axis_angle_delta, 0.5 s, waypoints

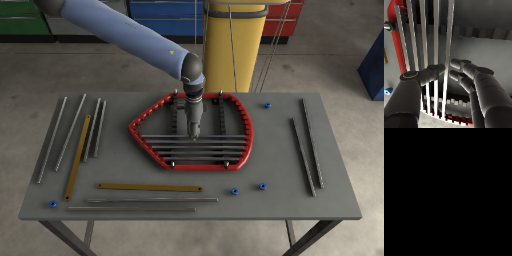R 580 -219 899, 14 1 -99, -99 -2 -14, 9, tips 0 -17 176, 15 14 178, -15 14 178. Base. Camera 1266 -232 1881, -59 1 -81, -1 100 1

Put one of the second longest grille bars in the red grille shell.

position: -0.1 0.3 1.3; rotation: 0.05 0.09 0.99 0.8; gripper: 1.1; thumb: 0.0 0.0 0.0; index: 0.0 0.2 0.0; middle: 0.0 0.3 0.0
base: 0.0 0.0 0.0
